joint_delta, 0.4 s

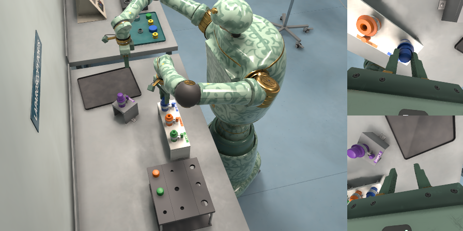R joints 126 51 -115 101 -105 99 -155, 502 -278 233, 1 1 -100, -15 -99 -1, 40. L joints 115 3 -108 104 126 -83 -43, 384 -47 160, 1 0 -100, 28 -96 0, 27. Torso joints 285. Base. Camera 686 938 1254, -21 -61 -76, -94 33 0

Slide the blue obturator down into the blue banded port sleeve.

L500500500501499500501515 B500500500
